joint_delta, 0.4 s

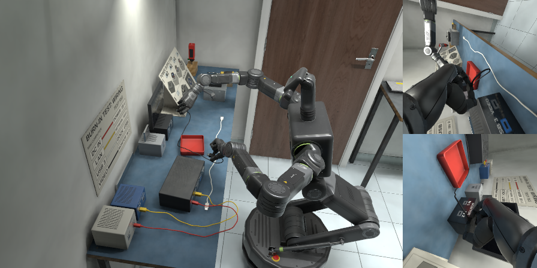R joints 106 47 -88 73 117 -47 -90, 707 -231 104, 67 1 -74, -2 100 -1, 8, tips 18 31 106, 18 62 108, 6 46 63, -10 43 55, -22 42 51. L joints 129 60 -113 129 82 -30 -33, 485 113 104, 67 -7 -74, 11 99 0, 8, tips 18 -31 106, 19 -62 108, 7 -45 62, -10 -43 56, -22 -42 50. Torso joints 153. Base. Camera 386 1220 1112, 11 -78 -62, -99 -15 2

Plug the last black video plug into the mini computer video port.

R503501498506496502506492t500510495i502490494m500500500r500500500l500500500 L502505500503502500497492t500494497i501511494m500500500r500500500l501500500 B495509500
